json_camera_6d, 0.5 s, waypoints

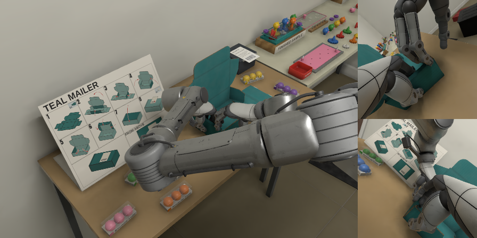R 166 41 1192, -25 61 75, -84 -53 15, 44, tips 14 21 134, 24 80 135, 6 81 134, -11 82 131. L 98 34 1268, 5 67 74, -81 46 -36, 4, tips 18 -45 131, 26 -66 135, 7 -64 134, -11 -62 131. Base. Camera 916, 0 -73 -68
{"right": {"position": [0.166, 0.041, 1.192], "rotation": [-0.489, 0.594, -0.639, -0.836, -0.528, 0.149], "gripper": 0.044, "thumb": [0.014, 0.021, 0.134], "index": [0.024, 0.080, 0.135], "middle": [0.006, 0.081, 0.134], "ring": [-0.011, 0.082, 0.131]}, "left": {"position": [0.098, 0.034, 1.268], "rotation": [0.587, 0.579, -0.566, -0.808, 0.463, -0.364], "gripper": 0.004, "thumb": [0.018, -0.045, 0.131], "index": [0.026, -0.066, 0.135], "middle": [0.007, -0.064, 0.134], "ring": [-0.011, -0.062, 0.131]}, "base": [0.000, 0.000, 0.000]}

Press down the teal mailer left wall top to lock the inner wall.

{"right": {"position": [0.167, 0.058, 1.208], "rotation": [-0.488, 0.594, -0.639, -0.839, -0.522, 0.155], "gripper": 0.044, "thumb": [0.013, 0.021, 0.134], "index": [0.024, 0.080, 0.136], "middle": [0.007, 0.081, 0.136], "ring": [-0.011, 0.082, 0.131]}, "left": {"position": [0.100, 0.040, 1.273], "rotation": [0.586, 0.578, -0.567, -0.808, 0.465, -0.362], "gripper": 0.000, "thumb": [0.017, -0.071, 0.118], "index": [0.022, -0.045, 0.126], "middle": [0.006, -0.056, 0.130], "ring": [-0.011, -0.057, 0.129]}, "base": [0.000, 0.000, 0.000]}
